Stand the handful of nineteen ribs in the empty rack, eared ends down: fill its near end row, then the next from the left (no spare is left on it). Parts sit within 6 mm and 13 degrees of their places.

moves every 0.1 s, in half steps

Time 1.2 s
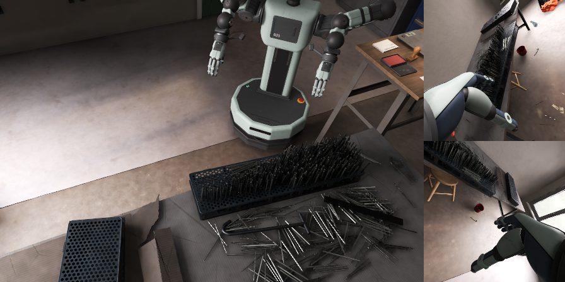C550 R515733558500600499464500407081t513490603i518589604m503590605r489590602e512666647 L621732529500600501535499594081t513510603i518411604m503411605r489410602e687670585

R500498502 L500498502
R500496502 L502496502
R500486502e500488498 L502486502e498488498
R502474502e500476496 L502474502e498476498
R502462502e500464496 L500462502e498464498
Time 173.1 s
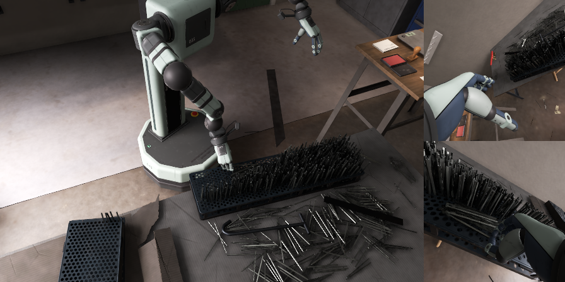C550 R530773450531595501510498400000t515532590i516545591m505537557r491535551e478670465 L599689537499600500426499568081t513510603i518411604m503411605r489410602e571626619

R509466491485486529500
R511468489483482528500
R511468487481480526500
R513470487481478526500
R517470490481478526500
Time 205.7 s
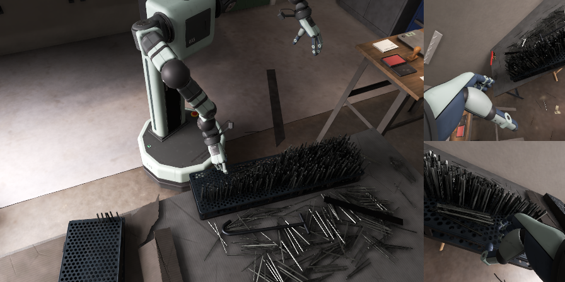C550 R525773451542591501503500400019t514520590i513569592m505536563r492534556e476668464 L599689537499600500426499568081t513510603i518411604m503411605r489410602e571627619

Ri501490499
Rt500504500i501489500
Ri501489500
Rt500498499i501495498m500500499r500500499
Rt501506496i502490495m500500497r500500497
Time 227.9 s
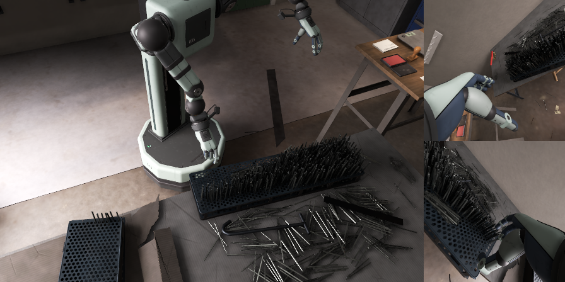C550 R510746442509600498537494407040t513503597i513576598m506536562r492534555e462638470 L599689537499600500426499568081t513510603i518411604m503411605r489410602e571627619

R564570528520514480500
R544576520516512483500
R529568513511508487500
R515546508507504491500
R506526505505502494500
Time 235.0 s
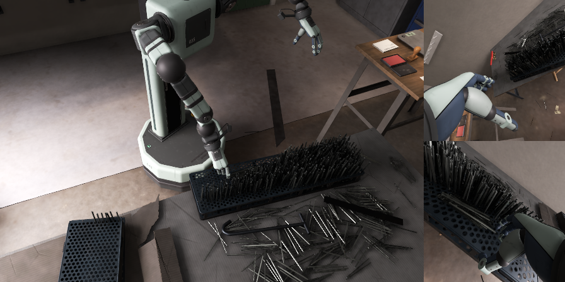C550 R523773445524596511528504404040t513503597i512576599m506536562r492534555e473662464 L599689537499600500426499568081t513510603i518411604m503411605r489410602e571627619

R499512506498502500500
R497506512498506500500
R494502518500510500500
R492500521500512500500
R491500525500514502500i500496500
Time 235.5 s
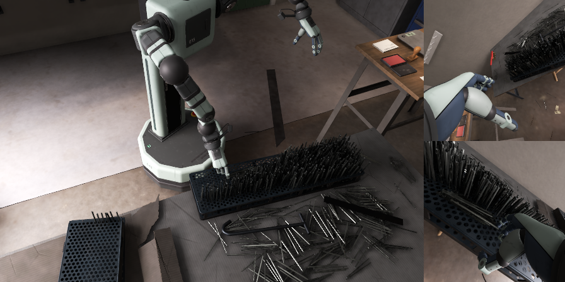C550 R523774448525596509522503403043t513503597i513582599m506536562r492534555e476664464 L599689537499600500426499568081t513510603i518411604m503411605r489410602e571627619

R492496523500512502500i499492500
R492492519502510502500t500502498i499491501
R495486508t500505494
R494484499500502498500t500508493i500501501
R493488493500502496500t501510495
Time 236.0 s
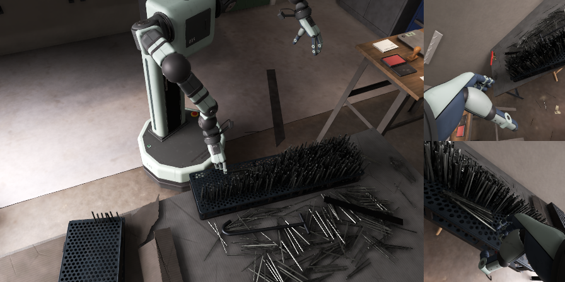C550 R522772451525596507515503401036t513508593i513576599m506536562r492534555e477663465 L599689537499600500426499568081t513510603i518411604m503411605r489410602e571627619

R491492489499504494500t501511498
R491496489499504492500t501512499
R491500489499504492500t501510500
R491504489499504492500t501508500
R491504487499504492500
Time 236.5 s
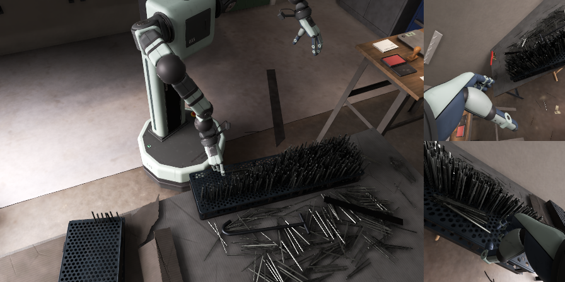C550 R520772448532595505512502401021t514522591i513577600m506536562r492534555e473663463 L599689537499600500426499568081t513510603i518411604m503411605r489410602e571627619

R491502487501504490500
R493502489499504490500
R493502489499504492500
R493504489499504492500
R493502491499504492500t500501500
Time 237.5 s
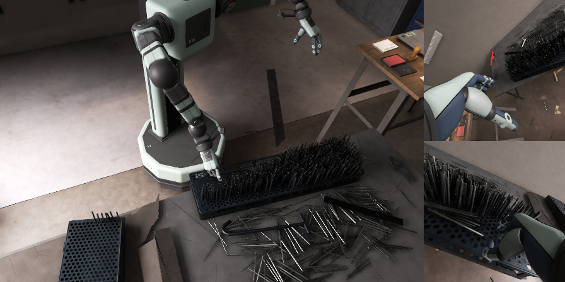C550 R518773444542591503508500400018t514525591i513576600m506536562r492534555e468666461 L599689537499600500426499568081t513510603i518411604m503411605r489410602e571627619

Rt499493499i500497496m500501500r500500501
Rt500499500i500497492
Rt500503501i500498493m500500501r500500501
Rt501506501i501493496
Ri501490499
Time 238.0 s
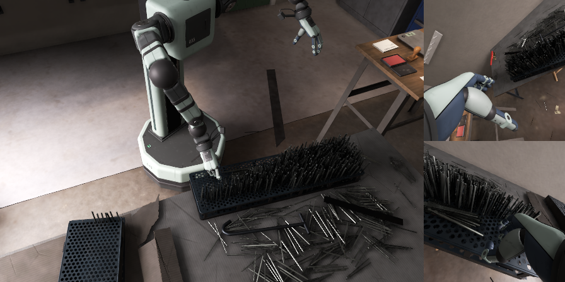C550 R518773444542591503508500400015t514524591i513567592m506537562r492534556e468666461 L599689537499600500426499568081t513510603i518411604m503411605r489410602e571627619

Ri501489500
Ri501489500
Rt500497499i501497498r500500499
Rt500504496i502491495m500500498r500500498
Rt499495500i500498500m499500500r500500499
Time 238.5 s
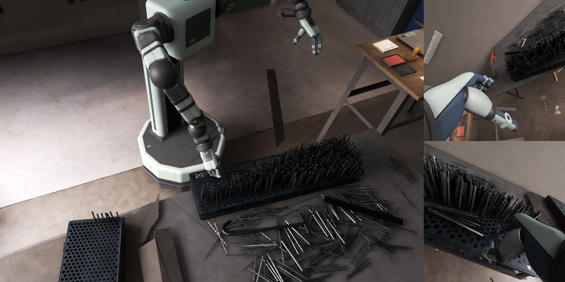C550 R518773444542591503508500400007t515526590i515555590m506536562r492534555e468666461 L599689537499600500426499568081t513510603i518411604m503411605r489410602e571627619

Rt500499501i500497502m500500501
Rt500499501i499500502m500500501
Rt501510496i501492496m500500498r500500499
R500500500t500501500i500499500m500501500r500500501
R510502501500498498500t500502499i500497499
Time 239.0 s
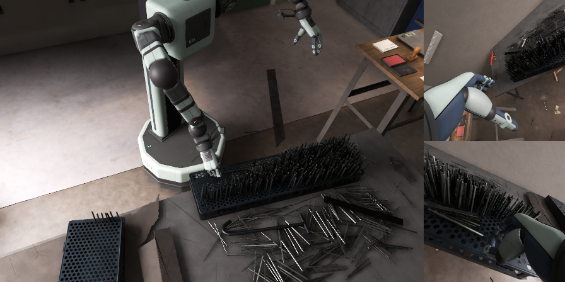C550 R518773444542591503508500400000t515531588i516548589m505536561r492534554e468666461 L599689537499600500426499568081t513510603i518411604m503411605r489410602e571627619

R524504504500494498500t499496502i499504502m500500502
R530506505500490500500t500498501
R528508505500490500500
R518508504i500501501
R510508503
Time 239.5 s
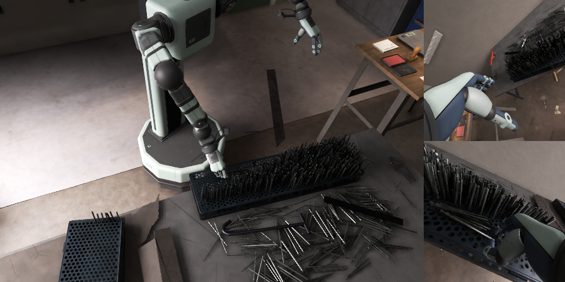C550 R524775444542591506514500401004t515527590i515552591m505536563r492534556e471668462 L599689537499600500426499568081t513510603i518411604m503411605r489410602e571627619

hold
R500502500
Rt500501501i500498500
Rt500505500i500495500
hold
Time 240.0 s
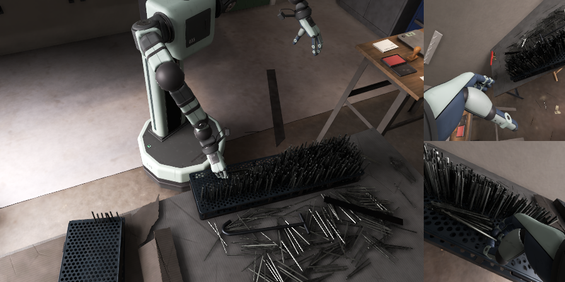C550 R525776444542590506514500401001t515529590i515549592m505536563r492534556e472669462 L599689537499600500426499568081t513510603i518411604m503411605r489410602e571627619

Ri501495500
Rt500503500i501495500
Ri501495499
Rt500503500
Rt500500499i500498499
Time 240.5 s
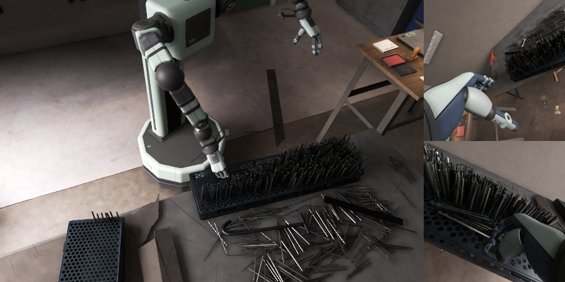C550 R525776444542590506514500401000t514532591i516545592m505536563r492534556e472669462 L599689537499600500426499568081t513510603i518411604m503411605r489410602e571627619

Rt500502498i500497498m500500498r500500498
Rm500500497
Rt501503498i501496498r500500497
R500498502500500502500m500500497
R500492502499500508500m500500497r500500498
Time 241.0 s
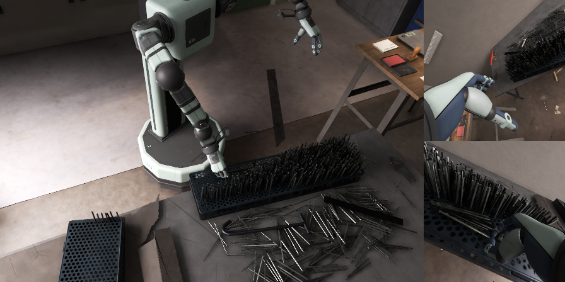C550 R525776444541591506514500401000t515531590i516544592m505536559r492534553e472669462 L599689537499600500426499568081t513510603i518411604m503411605r489410602e571627619

R502482502497498514500r500500498
R504472498490496521500e519478512
R507468495486492525500t500504498m500501498r500501498
R509468493481486526500
R511468491477482526500
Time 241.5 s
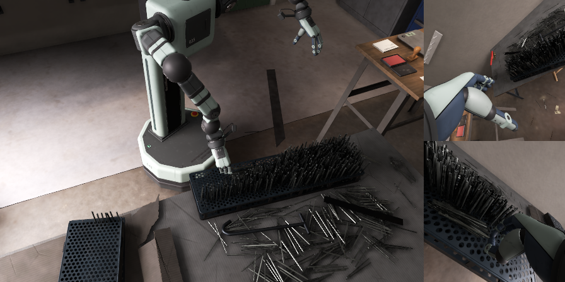C550 R526769443522597498522493403000t515531590i516544592m505537556r492535550e478663466 L599689537499600500426499568081t513510603i518411604m503411605r489410602e571627619

R513468489475480526500
R513468489478480524500
R515470491478480524500
R517470496476480524500
R518472498476478524500
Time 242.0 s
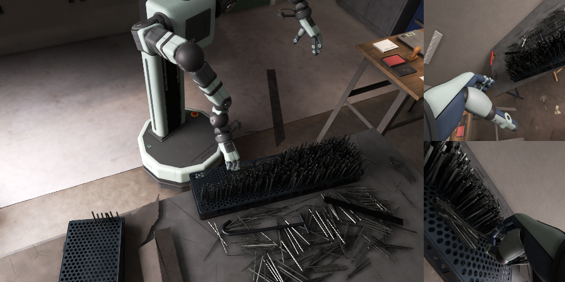C550 R530761440503598479543480412000t515531590i516544592m505538556r492535550e487658473 L599689537499600500426499568081t513510603i518411604m503411605r489410602e571627619

R520472498478480524500
R522474500477480526500
R522474502475480526500
R524476504476480524500
R523476506478480524500
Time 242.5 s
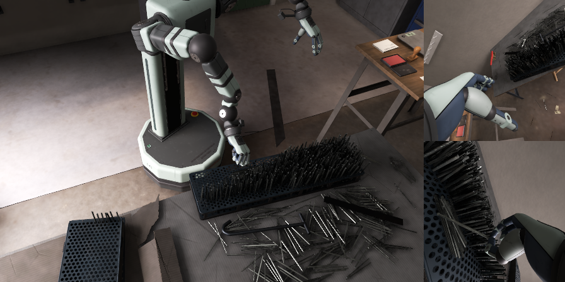C550 R536755440487590458563475426000t515531590i516544592m505538556r492535550e497656482 L599689537499600500426499568081t513510603i518411604m503411605r489410602e571627619

R523478508478480524500
R523478510478480524500
R515468508478480524500
R502452502478482522500
R478428496482486516500
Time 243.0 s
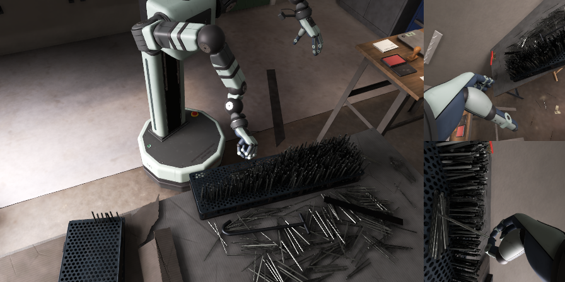C550 R539745441478576439579477444000t515531590i516544592m505538556r492535550e504653492 L599689537499600500426499568081t513510603i518411604m503411605r489410602e571627619

R457412490489488511500
R436412480493492509500
R420424472493494507500
R411448465495496506500e432444471
R402470458
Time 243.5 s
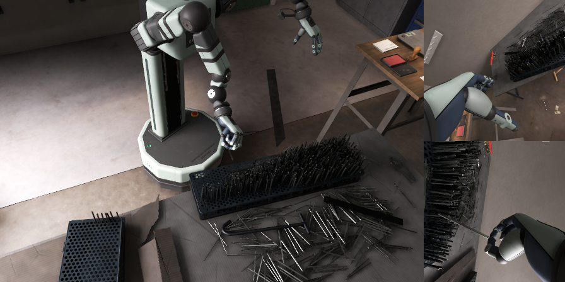C550 R521726434477570433584480450000t515531590i516544592m505538556r492535550e491634491 L599689537499600500426499568081t513510603i518411604m503411605r489410602e571627619

R396488454500498502500
R394496453
R394498455
R396498456
R396498456
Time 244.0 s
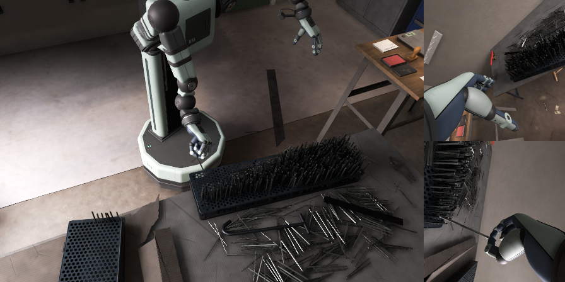C550 R494725421477570432585480451000t514531590i516544592m505538556r492535550e468628480 L599689537499600500426499568081t513510603i518411604m503411605r489410602e571627619

R398498454498498500500e416496476
R398498454e424504478
R398496454e428510479
R398496454e430514477
R398496452498498502500e434520479
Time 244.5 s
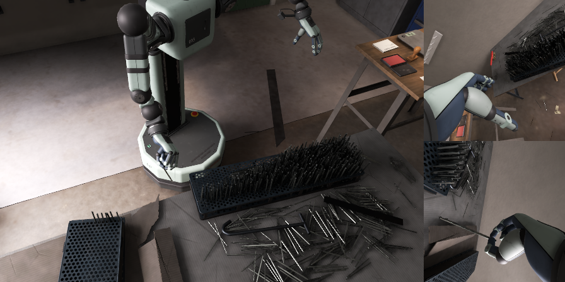C550 R466725409477569431585481451000t514532590i516544592m505538556r492535550e447629474 L599688537499600500426499568081t513510603i518411604m503411605r489410602e571627619

R398496452
R398498454498498500500
R398496454498498500500
R396496454
R396496454
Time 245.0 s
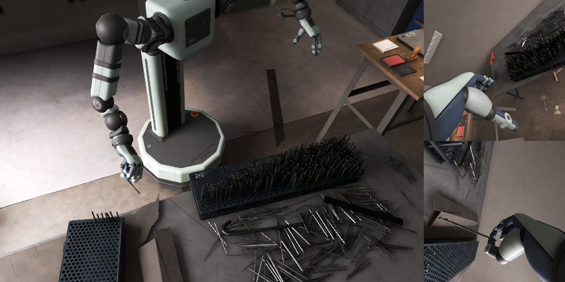C550 R439724396477568430586481453000t514531590i516544592m505538556r492535550e432635471 L598689537499600500426499568081t513510603i518411604m503411605r489410602e571627619

R396498454498500502500
R396498454
R396498456
R396496456498498500500e440550496
R398496456e436558500
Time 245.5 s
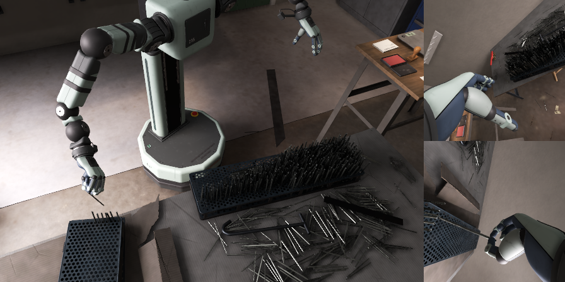C550 R412724384477567429587482454000t514531590i516544592m505538556r492535550e419646469 L598689537499600500426499568081t513510603i518411604m503411605r489410602e571627619

R408496459498500502500
R421496464
R446494477498500502500
R467496487
R482496494
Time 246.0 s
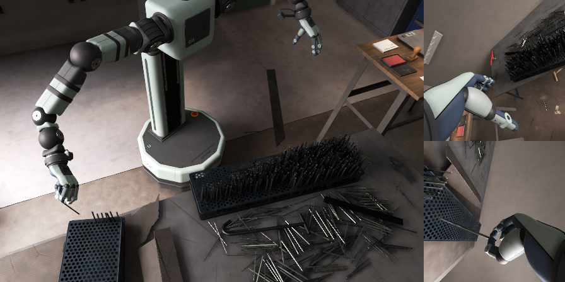C550 R396724377477566429587482455000t514531590i516544592m505538556r492535550e408658469 L598689537499600500426499568081t513510603i518411604m503411605r489410602e571627619

R488498497
R494496499498500500500
hold
hold
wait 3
R502496504
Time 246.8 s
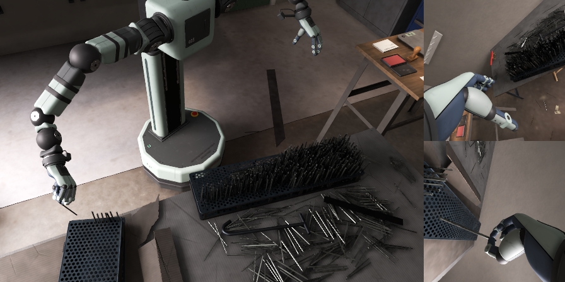C550 R395724376477566428587482455000t514531590i516544592m505538556r492535550e407660470 L598689537499600500426499568081t513510603i518411604m503411605r489410602e571627619

Rt502504498i500497498
R502496504
hold
hold
R508516503502500502500
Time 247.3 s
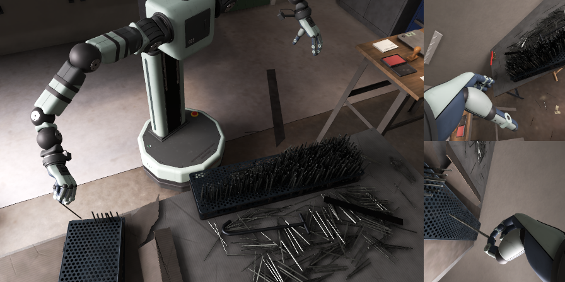C550 R396724377476566428587482455000t516531590i516544592m505537556r492535550e407659469 L598689537499600500426499568081t513510603i518411604m503411605r489410602e571627619

R516538506502500504500
R519554508502500504500
R519558510502500504500
R517556514
R512550517500500502500
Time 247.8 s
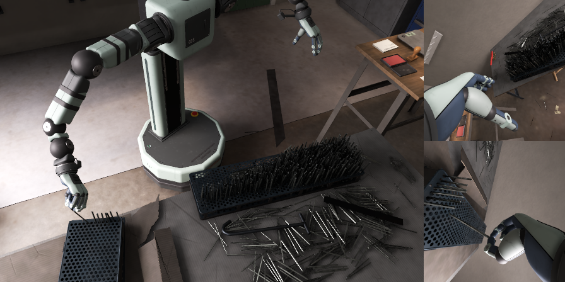C550 R400738378474566430588485454000t516531590i516544592m505537556r492535550e408664468 L598689537499600501426499568081t513510603i518411604m503411605r489410602e571627619

R509536515
R505520511
R503510506
R502506504
R502504504
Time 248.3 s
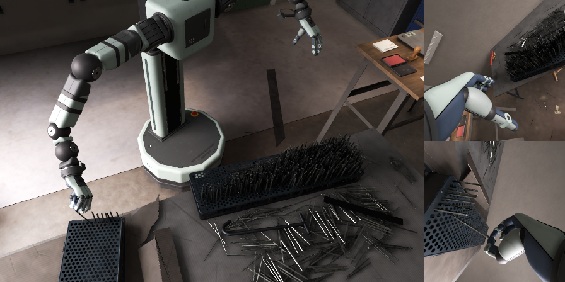C550 R401743380474566429588486454000t516531590i516544592m505537556r492535550e407667468 L598689537499600500426499568081t513510603i518411604m503411605r489410602e571627619

hold
hold
Rt500504499
hold
hold
R500498502498498502500
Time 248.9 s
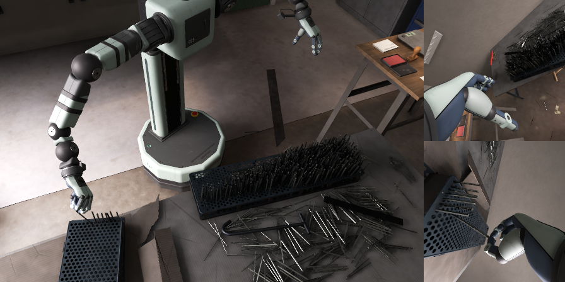C550 R401743380474566429588486454000t515532591i516544592m505537556r492535550e407668468 L598689537499600500426499568081t513510603i518411604m503411605r489410602e571627619

R500498504498498504500
R498498504497500506500
R500496502497500506500
R500498502497500506500
R500498504497500506500
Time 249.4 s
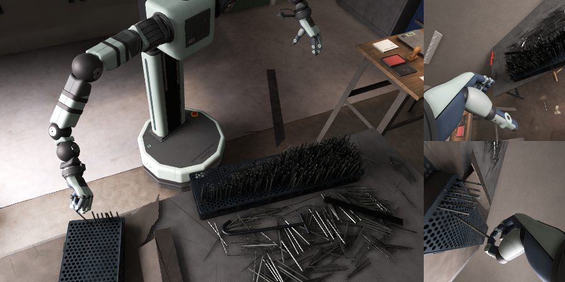C550 R401744380472563428589489455000t515532591i516544592m505537556r492535550e407667468 L598689537499600500426499568081t513510603i518411604m503411605r489410602e571627619

R500498504497500506500
R500496504498500504500
R500498502498500504500
R498498502497500506500
R498498504497500506500
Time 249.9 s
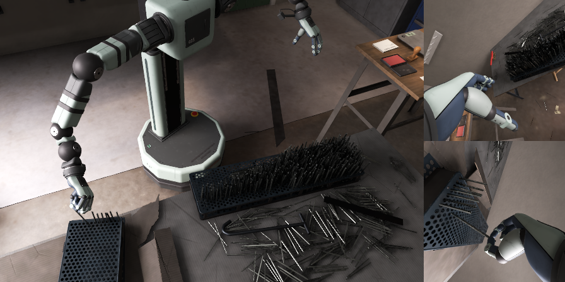C550 R401744380469560427589492455000t515532591i516544592m505537556r492535550e408666467 L598689537499600500426499568081t513510603i518411604m503411605r489410602e571627619

R500496504497500506500e500496500
R500498502498500504500e496498504
R500498502498500504500
hold
hold
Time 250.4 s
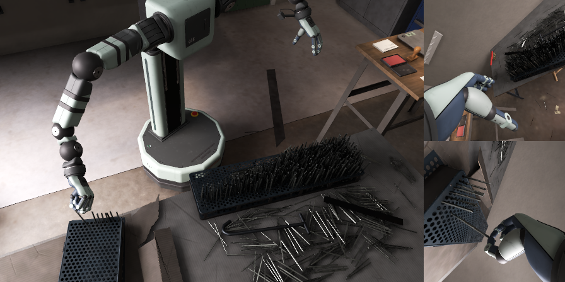C550 R400744380466558426589495456000t515532591i516544592m505537556r492535550e408666467 L598689537499600500426499568081t513510603i518411604m503411605r489410602e571626619

hold
Rt499504498
hold
hold
R500496502502500500500
R500496502504500502500
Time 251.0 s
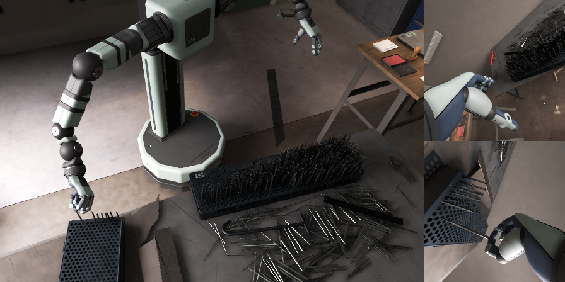C550 R400744380466558426589495455000t514532591i516544592m505537556r492535550e408666467 L598689537499600500426499568081t513510603i518411604m503411605r489410602e571626619

R500496502506498503500
R500496504506498503500
R500496502506500501500
R502496502506500501500
R500496502506498503500
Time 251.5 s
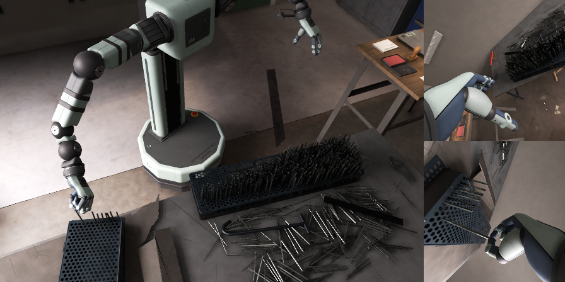C550 R401743380466562429590499456000t514532591i516544592m505537556r492535550e410664467 L598689537499600500426499568081t513510603i518411604m503411605r489410602e571626619

R500496504506498503500
R500496502506500503500
R502496502506500501500
R502496502506498501500
R500496502506498503500
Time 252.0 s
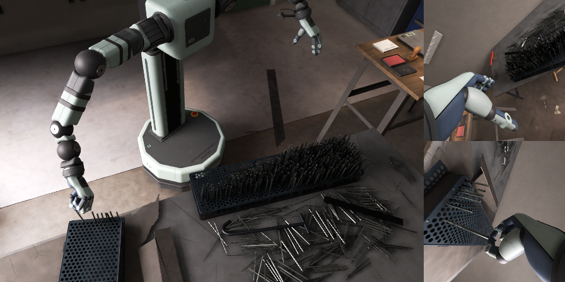C550 R401743380466565432590502457000t514532591i516544592m505537556r492535550e411663466 L598689537499600500426499568081t513510603i518411604m503411605r489410602e571626619

R498496502506500503500
R500496502506500501500
R500496502506498501500
R500496502504498502500
R500496502504500502500
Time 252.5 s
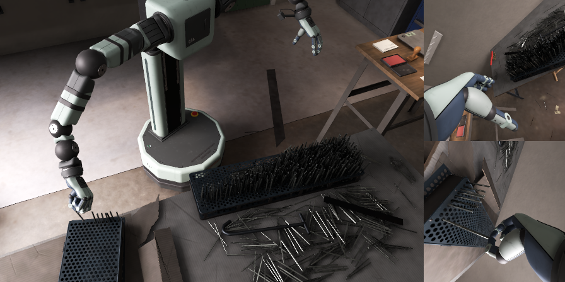C550 R400743380465568435591506458000t514532591i516544592m505537556r492535550e412662466 L598689537499600500426499568081t513510603i518411604m503411605r489410602e571626619

R502496502506500503500
R502496502506498501500
R500496502504498500500
R498498502502500500500
hold
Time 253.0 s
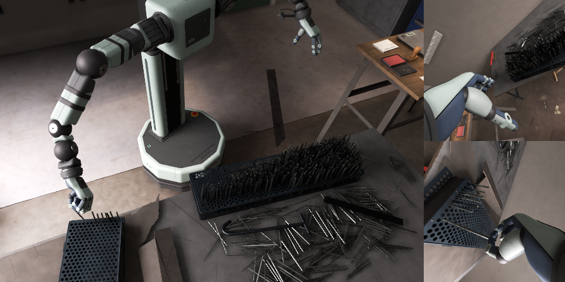C550 R401743380465570438591509459000t514532591i516544592m505537556r492535550e413662466 L598689537499600500426499568081t513510603i518411604m503411605r489410602e571626619

hold
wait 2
R500498504500500498500
R500498504498500496500
R500498504498502496500
R500496504499502494500
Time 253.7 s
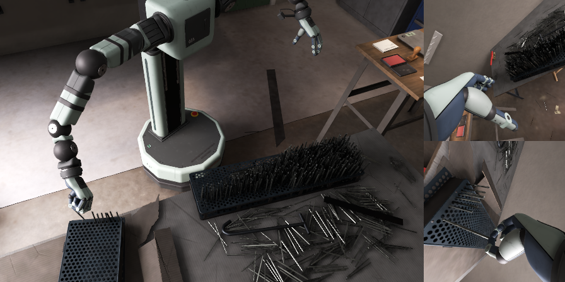C550 R401743380466571438591507458000t514532591i516544592m505537556r492535550e412662466 L598689537499600500426499568081t513510603i518411604m503411605r489410602e571626619

R500496504499502494500
R498498504497500494500
R498498504497500494500
R498498504497502494500
R500496502499502494500
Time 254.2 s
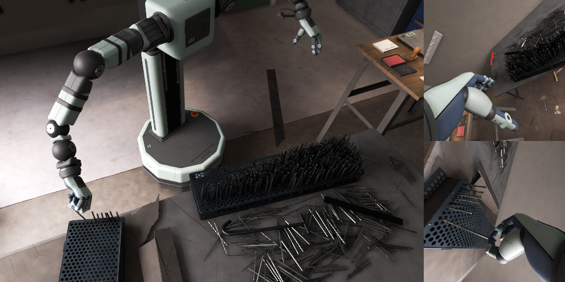C550 R400743381470571437590500457000t514532591i516544592m505537556r492535550e410664467 L598689537499600500426499568081t513510603i518411604m503411605r489410602e571626619

R500498502499502494500
R500498502496500496500
R498498504496500496500
R498498504499502494500
R500498504499502494500
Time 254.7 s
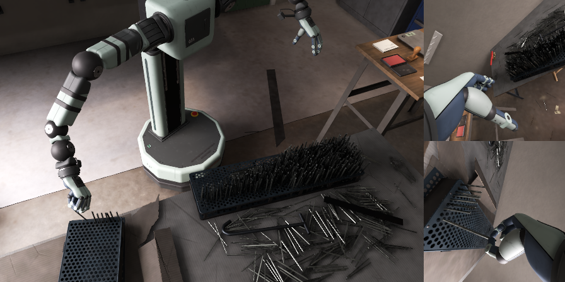C550 R400743381473572436590495456000t514532591i516544592m505537556r492535550e408665468 L598689537499600500426499568081t513510603i518411604m503411605r489410602e571626619

R500498504497502494500
R498498504497502494500
R498498504499500494500
R500496504499500494500
R500496504497502494500
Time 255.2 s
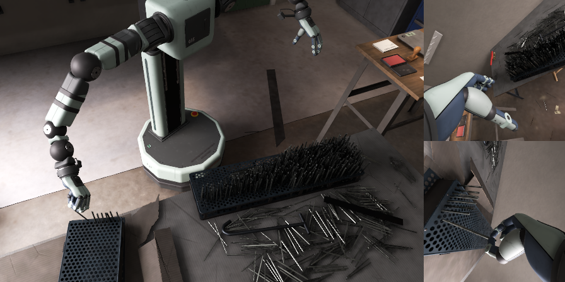C550 R400743381476572435589489456000t514532591i516544592m505537556r492535550e406667468 L598689537499600500426499568081t513510603i518411604m503411605r489410602e571626619

R500498504
R498498504498500496500
R498498502498500496500t501504497i501497499
hold
hold
